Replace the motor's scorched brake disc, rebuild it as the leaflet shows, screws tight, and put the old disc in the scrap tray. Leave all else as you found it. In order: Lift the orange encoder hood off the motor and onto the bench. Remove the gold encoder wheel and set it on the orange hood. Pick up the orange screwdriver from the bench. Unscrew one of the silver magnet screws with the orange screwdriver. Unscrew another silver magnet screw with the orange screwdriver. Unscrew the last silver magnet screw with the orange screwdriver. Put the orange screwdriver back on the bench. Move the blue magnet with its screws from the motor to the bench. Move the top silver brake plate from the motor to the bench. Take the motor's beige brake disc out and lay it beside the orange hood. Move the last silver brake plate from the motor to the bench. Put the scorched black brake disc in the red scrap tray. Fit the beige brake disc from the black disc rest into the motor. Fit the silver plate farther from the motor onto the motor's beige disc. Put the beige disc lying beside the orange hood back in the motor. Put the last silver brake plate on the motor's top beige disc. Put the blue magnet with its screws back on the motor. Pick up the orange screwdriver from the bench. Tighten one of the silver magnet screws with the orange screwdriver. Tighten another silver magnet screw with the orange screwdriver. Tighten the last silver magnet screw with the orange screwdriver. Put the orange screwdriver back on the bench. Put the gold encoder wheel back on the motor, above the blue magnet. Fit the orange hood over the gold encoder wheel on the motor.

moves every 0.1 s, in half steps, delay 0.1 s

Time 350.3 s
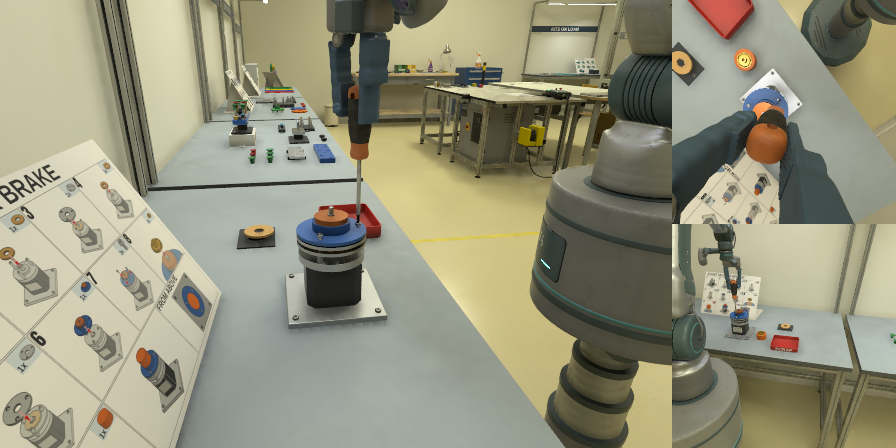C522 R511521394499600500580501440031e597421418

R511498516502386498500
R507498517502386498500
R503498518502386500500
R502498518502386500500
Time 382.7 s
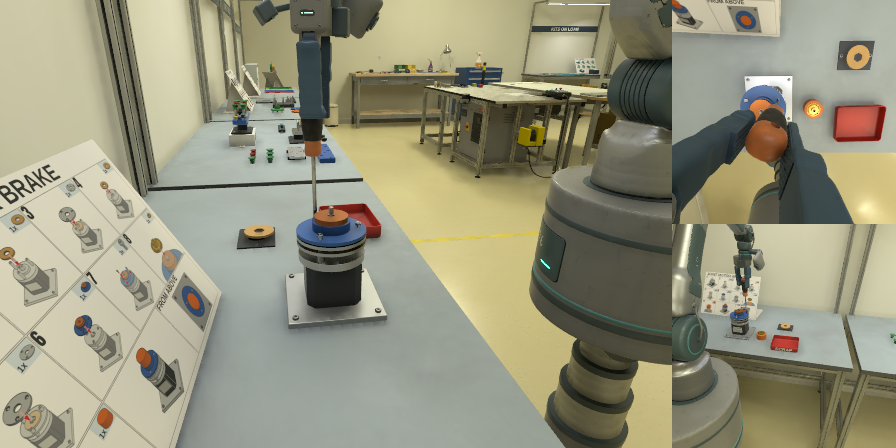C522 R494521408499600499514501599032e584427422

hold
R502496500
R504494499500508500500
R509492496500550500500
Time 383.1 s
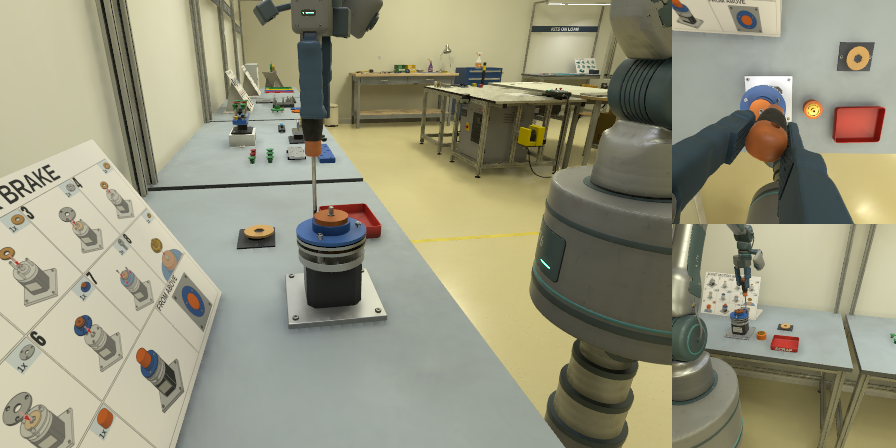C522 R494521407499600499517501599032e585427422

R515494491500594502500
R514494487500614502500
R511496486500616500500
R506498487500616498500
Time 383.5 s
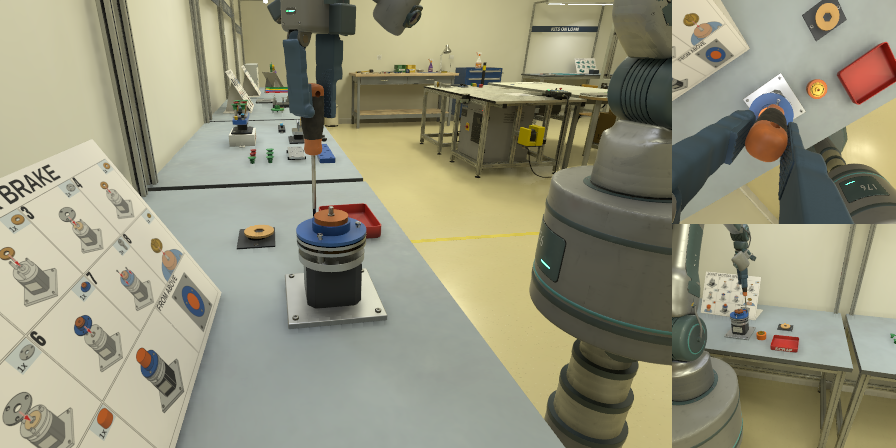C522 R496521405498600501582501557032e587426420

R501498485500616500500
R499496486500614500500
R497496486498614500500
R494498489498616500500
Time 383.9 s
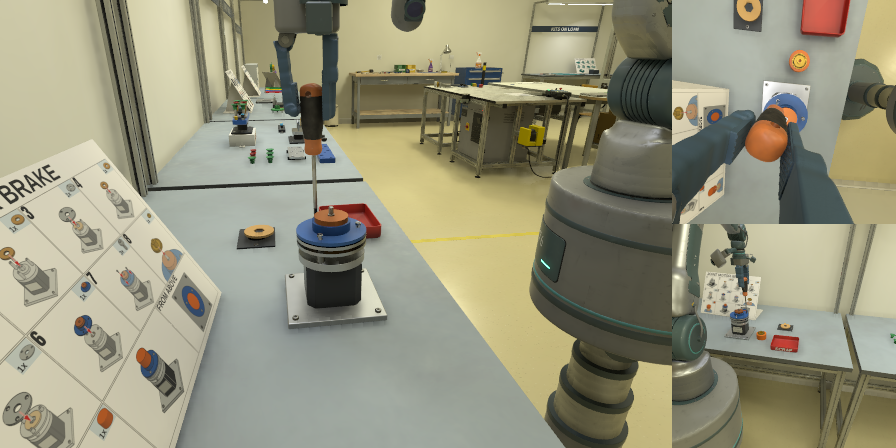C522 R495521401500600502596500474032e585428419

R490498492500616502500
R489498494500616502500
R487498496500616500500
R486498501500616500500
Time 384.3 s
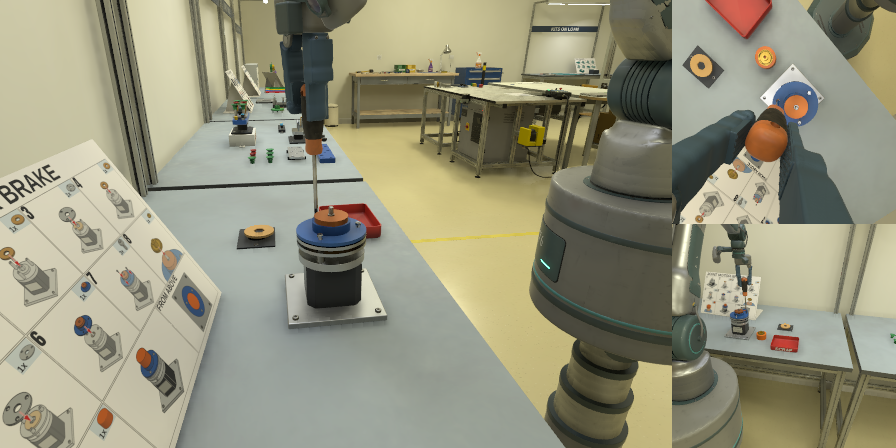C522 R492521399502600501540501408032e581430418

R485498505500616500500
R487496509502616502500
R490496512502616502500
R493496514500616502500
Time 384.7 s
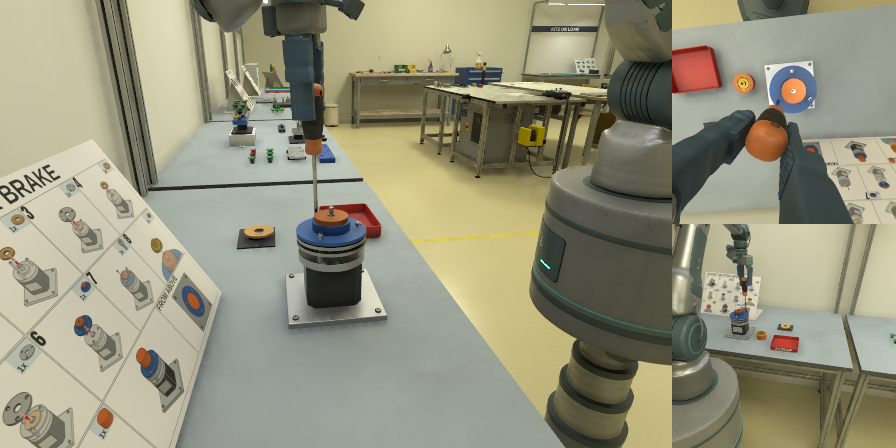C522 R489521401503600500454501411032e578432418

R495498517500616502500
R498498519502616502500
R502496518502616502500
R505496517502616502500
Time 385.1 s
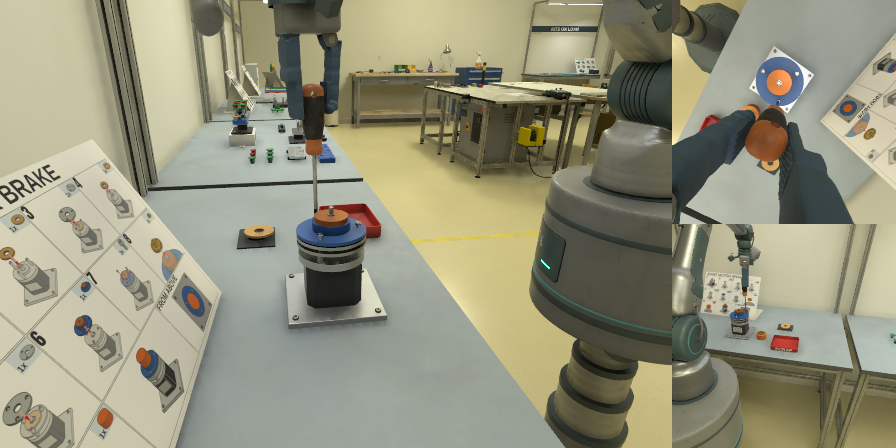C522 R487521404502600498402501479032e578432420

R509496517500612500500
R509498515502588500500
R508498509502558500500
R505500503502528500500
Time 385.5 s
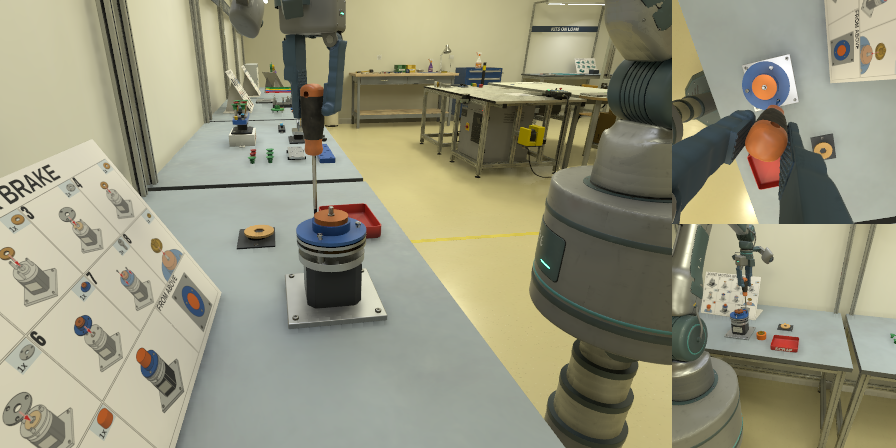C522 R489521407500600498410501544032e580431421

R504502501500504500500
R500502498500470498500
R497502494500438498500
R498502490500410498500
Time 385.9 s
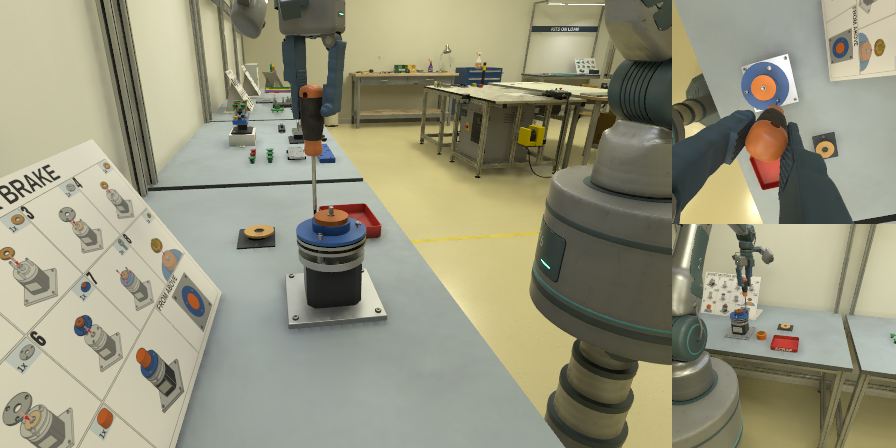C522 R488521406501600498403501526032e579432421

R499498486500394500500
R503498485498386500500
R505498485498386498500
R509498486498386498500
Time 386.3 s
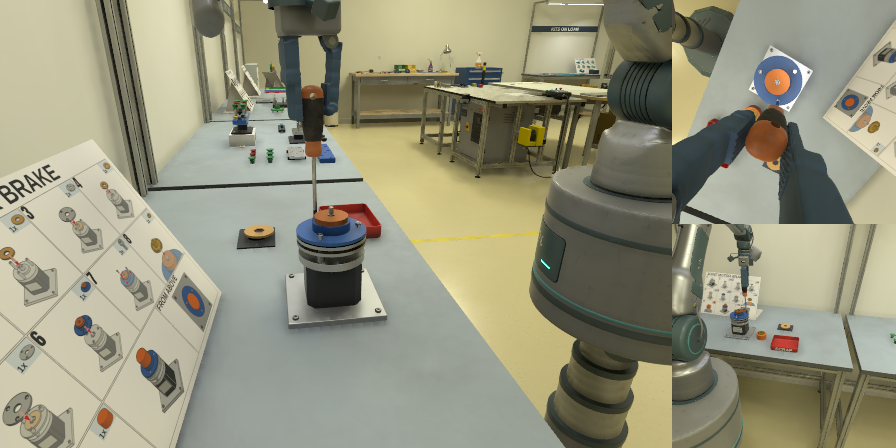C522 R487521402502600500416501446032e578433419

R514498487498386498500
R517498491498386498500
R517498493500386498500
R518498497500388498500
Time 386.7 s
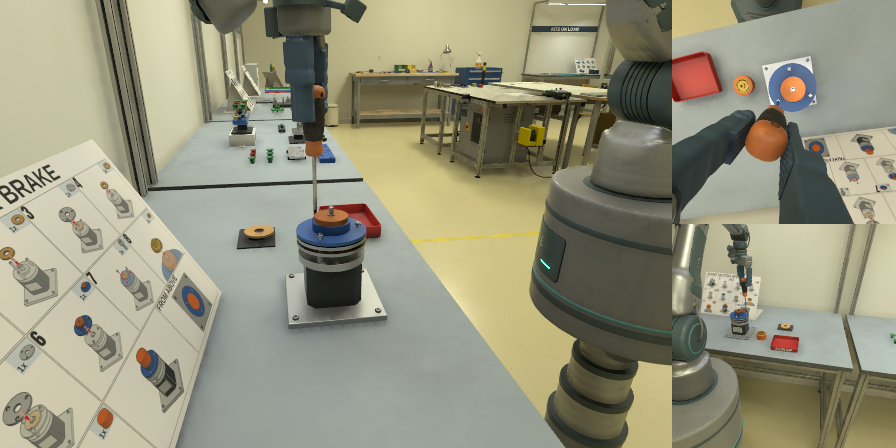C522 R490521400501600501488502401032e580431418

R518498500500388498500
R519498504500386498500
R520498506500386498500
R516498509502386498500
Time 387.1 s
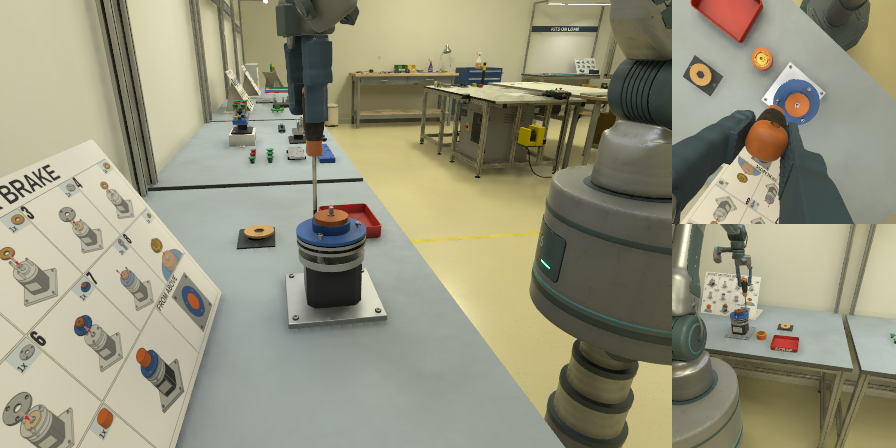C522 R494521400499600502567502426032e583429418

R514498511502386498500
R511498516500386498500
R510498518500386498500
R505498517502386500500
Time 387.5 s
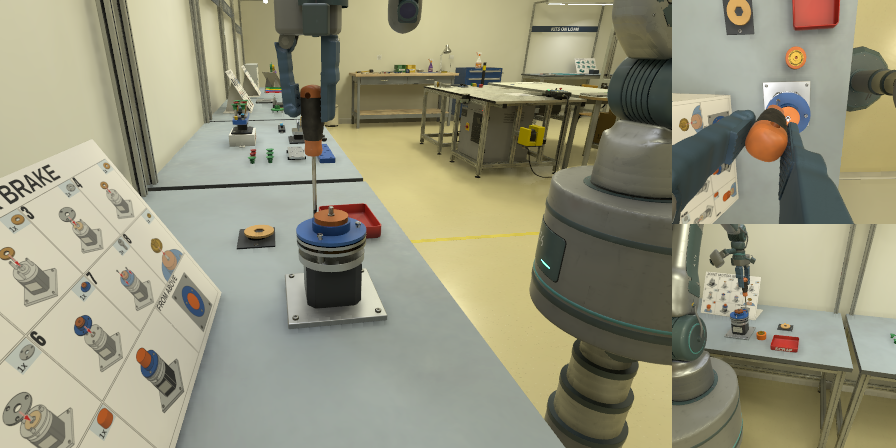C522 R496521403499600501600501504032e586427420

R503500518502386500500
R499498516502386500500
R495500517500386500500
R493500514500388500500
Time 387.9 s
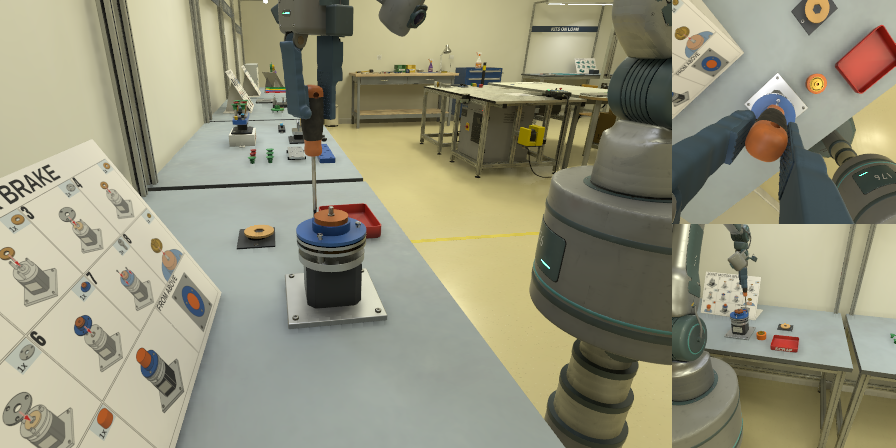C522 R495521406498600499561501579032e586427421

R492500510500396500500
R495500505502434502500
R500500502500476502500
hold
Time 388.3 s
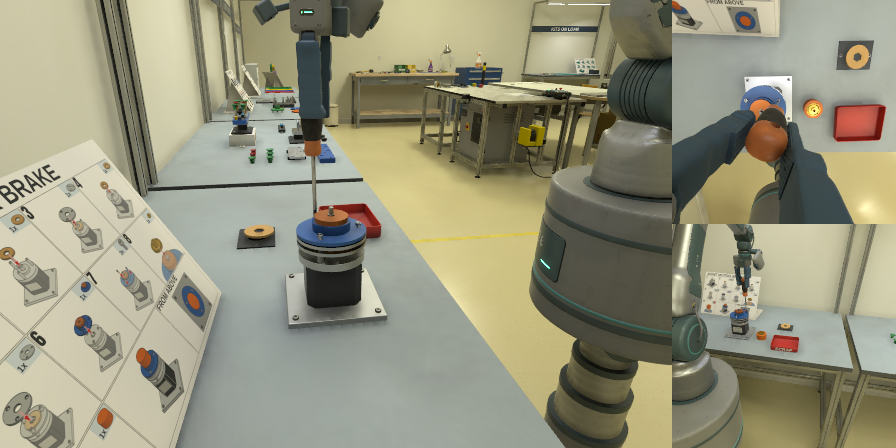C522 R494521407499600499515501599032e584427422

hold
R502496500
R504494499500510500500
R509492496500550502500
R515494491500594502500
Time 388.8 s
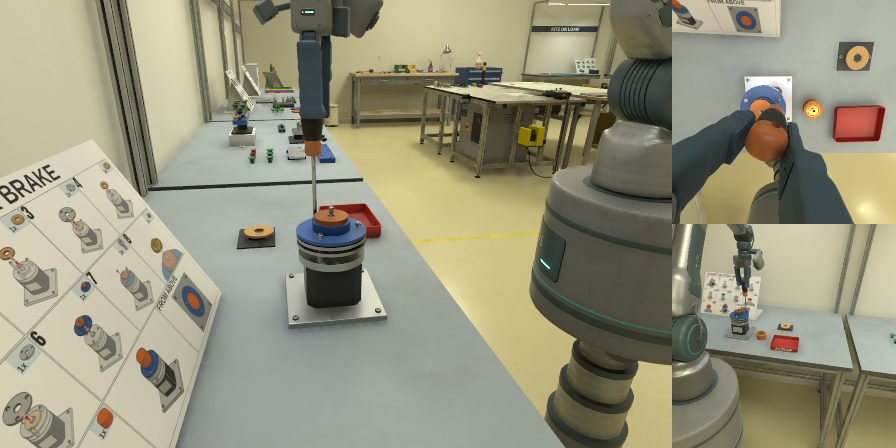C522 R494521407499600499522501598032e585427422

R514494487500614502500
R510496488500616500500
R506498487500614498500
R503498485498614498500
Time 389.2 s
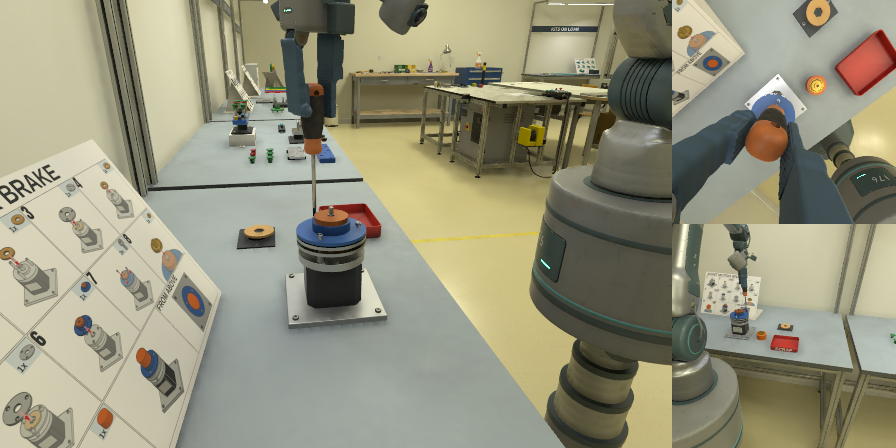C522 R496521404498600501588501548032e586426420

R499496484498616500500
R497496486500616500500
R494496489500616500500
R490498492500616502500
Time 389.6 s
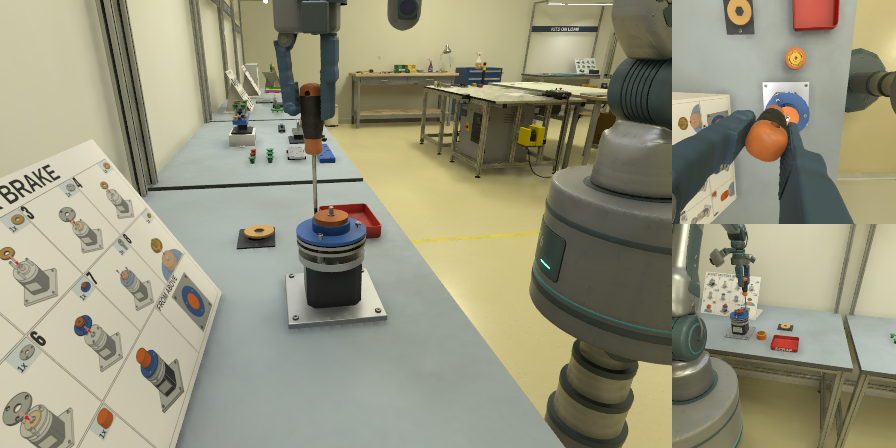C522 R495521401500600502593500463032e584428418

R489498494500616502500
R487498496500616502500
R486498501500616502500
R487496505500616502500
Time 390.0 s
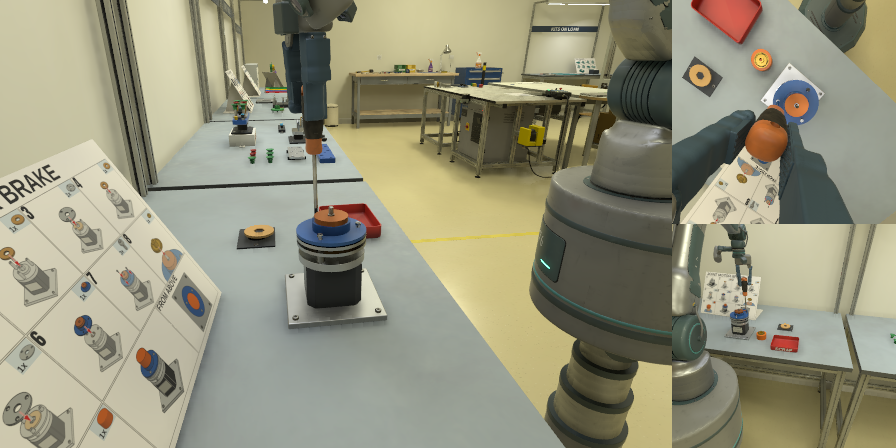C522 R491521399502600502530501404032e580431418

R487496509500616502500
R488498513500616502500
R491496514500616502500
R495496515502616502500
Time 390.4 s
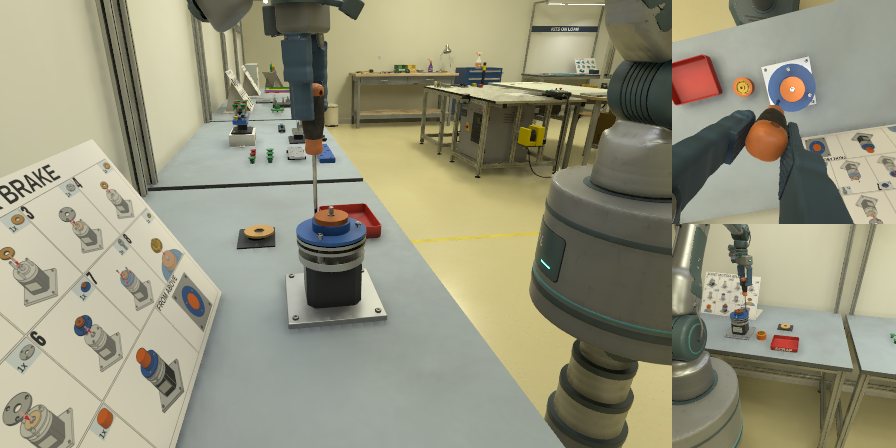C522 R488521401502600500445501417032e578432419

R499496516502616502500
R502496518502616502500
R506496519502616500500
R510498518502610500500
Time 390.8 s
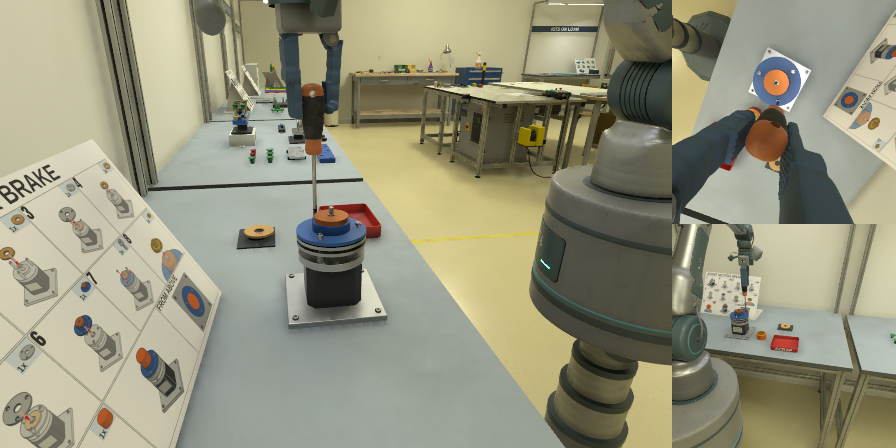C522 R488521404501600498400501491032e579432420

R509498515502586500500
R508496509500558500500
R505500503500530500500
R502504502500504500500
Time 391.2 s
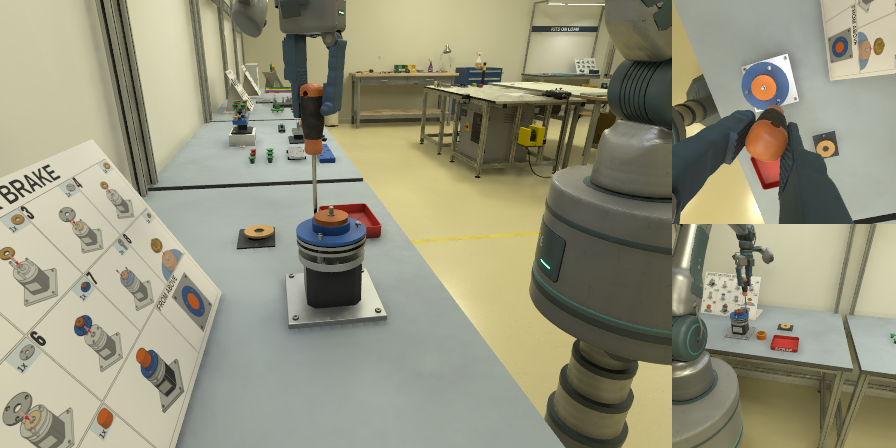C522 R489521407500600498411501547032e580431421

R502502498500470498500
R499502494500438498500
R498502490500410498500
R499500486500394500500
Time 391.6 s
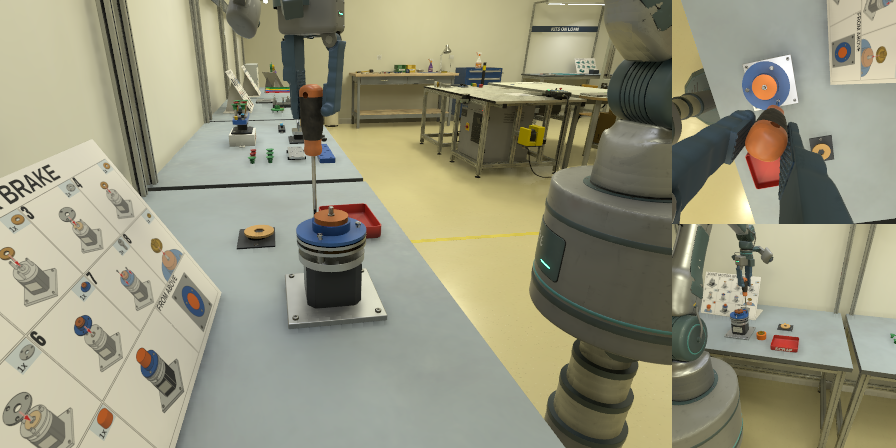C522 R488521406501600498402501518032e578432420

R503498485500386500500
R505498485498384498500
R509498486498386498500
R512498487498386498500
